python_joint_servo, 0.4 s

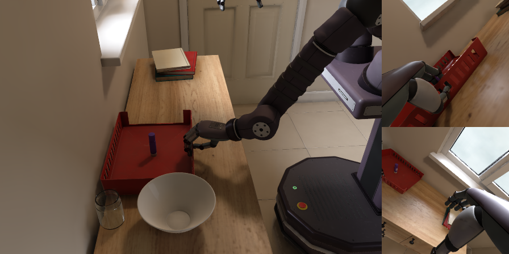R joints -39 3 -6 120 -52 45 61, 528 -80 357, 0 0 -100, 100 0 0, 114, tips 15 -24 137, 21 109 141, 4 109 141, -13 110 136, -28 111 118. L joints 23 45 2 106 -51 -34 -2, 714 313 26, 44 -11 -89, -80 41 -44, 0, tips 22 -58 128, 25 -71 143, 3 -59 144, -13 -54 138, -27 -54 121. Torso joints 525. Camera 746 1143 694, -1 -82 -57, -100 4 -3
right.servo_j([-0.682, 0.059, -0.099, 2.090, -0.900, 0.788, 1.059])
right.gripper.move(0.114)
right.move_thumb(0.015, -0.024, 0.137)
right.move_index(0.021, 0.109, 0.141)
right.move_middle(0.004, 0.109, 0.141)
right.move_ring(-0.013, 0.110, 0.136)
right.move_little(-0.028, 0.111, 0.118)
left.servo_j([0.401, 0.786, 0.037, 1.844, -0.891, -0.600, -0.043])
left.gripper.move(0.000)
left.move_thumb(0.022, -0.058, 0.128)
left.move_index(0.025, -0.071, 0.143)
left.move_middle(0.003, -0.059, 0.144)
left.move_ring(-0.013, -0.054, 0.138)
left.move_little(-0.027, -0.054, 0.121)
torso.move(0.525)

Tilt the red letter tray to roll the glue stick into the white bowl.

right.servo_j([-0.682, 0.059, -0.099, 2.088, -0.899, 0.788, 1.058])
left.servo_j([0.393, 0.779, 0.033, 1.859, -0.867, -0.608, -0.064])
left.move_thumb(0.019, -0.075, 0.118)
left.move_index(0.024, -0.060, 0.141)
left.move_middle(0.005, -0.045, 0.138)
left.move_ring(-0.012, -0.046, 0.134)
left.move_little(-0.028, -0.051, 0.119)
